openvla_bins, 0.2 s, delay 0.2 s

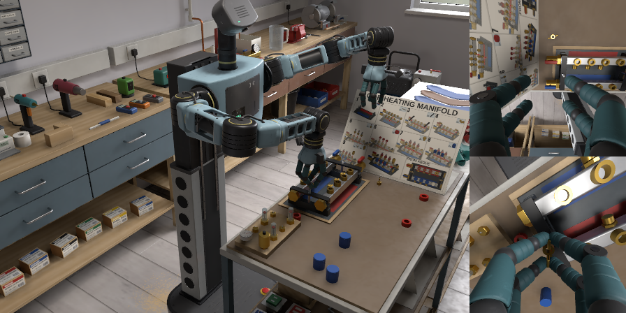R 245 83 1513, 0 88 47, 91 -20 37, 0, tips 19 -5 130, 19 8 130, -19 7 130, -19 -7 130. L 476 -191 1609, 2 89 46, -60 38 -71, 41, tips 19 28 131, 19 -28 131, -19 -28 131, -19 28 131. Base. Camera 889, -2 -89 -46

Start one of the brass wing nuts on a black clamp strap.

128 128 128 128 128 128 0 128 128 128 128 128 128 128 128 128 128 128 128 128 128 128 128 128 128 93 128 128 128 128 128 128 128 128 128 128 128 128 128 128 128
